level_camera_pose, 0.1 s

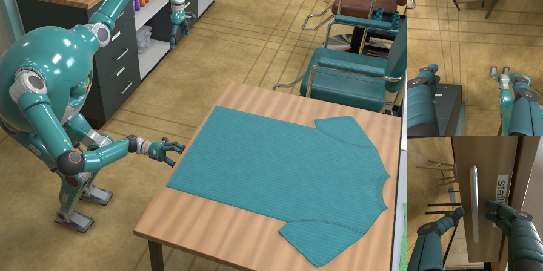R -69 1193 1289, 93 0 -37, 0 -100 1, 39, tips 0 -28 145, 12 27 146, -12 27 146. L -109 982 1875, 0 100 0, -36 0 -93, 126, tips 0 75 145, 12 -74 147, -12 -74 147. Base. Camera 1211, 0 64 77, 100 -1 0
R483798572593500463500400501039t500500500i500500500m500500500 L473746719500600500464500407126t500500500i500500500m500500500 B500500500

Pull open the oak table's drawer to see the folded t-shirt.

R483798572593500463500400501030t500505500i500495500m500495500
